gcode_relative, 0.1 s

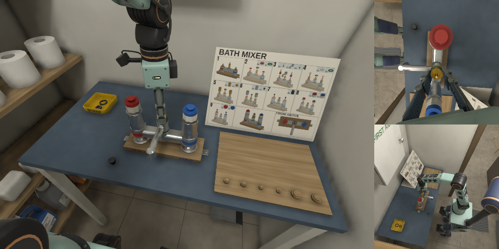R 446 -67 162, 0 1 -100, 94 33 0, 33. Base. Camera 62 -217 528, 69 12 -71, 19 -98 2

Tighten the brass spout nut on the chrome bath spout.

G91 G1 X0.0 Y0.0 Z0.0 A-0.1 B-0.1 C-12.7 S0.0
